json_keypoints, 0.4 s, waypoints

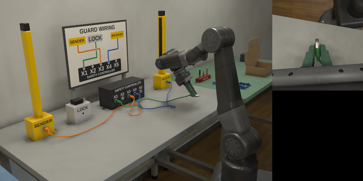R 330 -282 82, -56 2 -83, 3 100 0, 14. Base. Camera 4 1111 569, 41 -86 -31, -91 -42 -3
{"arm": {"points": [396.8, -284.3, 181.7, 329.6, -298.9, 82.0, 330.6, -265.4, 82.1]}, "base": [0.0, 0.0, 0.000]}

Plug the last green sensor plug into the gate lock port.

{"arm": {"points": [433.3, -221.8, 212.8, 377.1, -258.4, 112.8, 368.9, -240.2, 112.7]}, "base": [0.1, -0.1, 0.000]}
